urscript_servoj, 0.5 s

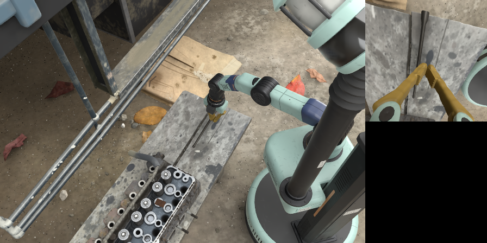R joints -37 84 41 1 53 -96, 389 251 369, 3 4 -100, -74 -67 -5, 0. Torso joints 326. Camera -350 468 1484, 56 -6 -83, -22 -97 -7
servoj([-0.6445, 1.4579, 0.7112, 0.0169, 0.9274, -1.6771])
rq_move(255)
set_torso([0.326])

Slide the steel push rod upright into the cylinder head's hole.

servoj([-0.6304, 1.4968, 0.6967, 0.0396, 0.7970, -1.7948])
rq_move(191)
